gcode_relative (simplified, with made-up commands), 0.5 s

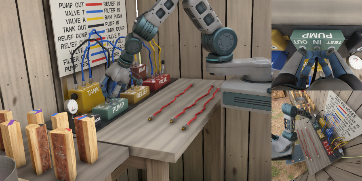R 581 361 92, 52 8 -85, 45 82 36, 4, tips 0 -8 155, 8 0 155, 0 15 156, -17 0 157. Base. Camera -335 1281 445, 62 -74 -26, -78 -63 -7

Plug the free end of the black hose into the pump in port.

G91 G1 X-1.2 Y-0.2 Z-17.0 A0.0 B0.0 C0.0 S0.0
